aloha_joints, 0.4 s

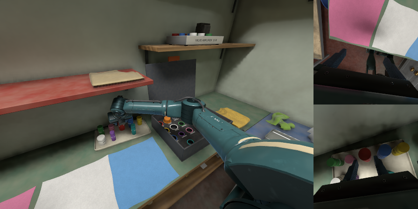R joints 78 28 -84 77 49 -71 -117, 657 -158 80, 57 -8 -82, -14 -99 0, 46. L joints 110 70 -91 129 -73 100 -120, 330 269 210, 0 0 -100, 0 -100 0, 110. Torso joints 366. Base. Head -33 30. Camera 105 -49 497, 73 -47 -50, -55 -84 0
[1.922, 1.229, -1.586, 2.249, -1.278, 1.740, -2.096, 1.00, 1.365, 0.481, -1.466, 1.346, 0.856, -1.231, -2.042, 0.42, 0.366, 0.000, 0.000, 0.000, -0.577, 0.524]

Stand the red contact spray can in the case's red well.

[1.922, 1.229, -1.586, 2.249, -1.278, 1.740, -2.096, 1.00, 1.359, 0.431, -1.462, 1.216, 0.868, -1.175, -2.107, 0.42, 0.366, 0.000, 0.000, 0.000, -0.577, 0.526]
